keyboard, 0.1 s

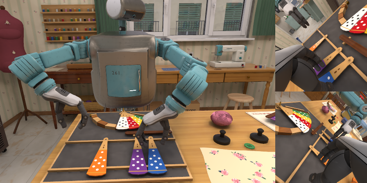R -226 281 525, 0 100 0, 100 0 4, 42, tips 15 18 125, 21 75 126, 4 76 125. L 49 332 492, 0 100 1, 100 0 3, 43, tips 15 -18 124, 21 -76 125, 4 -75 125. Base. Camera 385, 0 30 95, 100 1 0

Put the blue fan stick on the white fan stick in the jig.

L> f1
